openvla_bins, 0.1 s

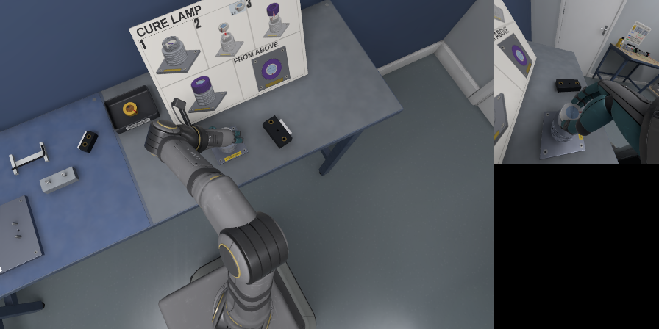R -55 -78 883, 6 -14 99, 99 12 -4, 33, tips 13 16 104, 18 61 105, 4 61 105. Base. Camera 904, 0 -29 -96

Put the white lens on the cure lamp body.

128 128 128 128 128 128 56 127 121 130 128 132 129 128 130 129 128 128 128
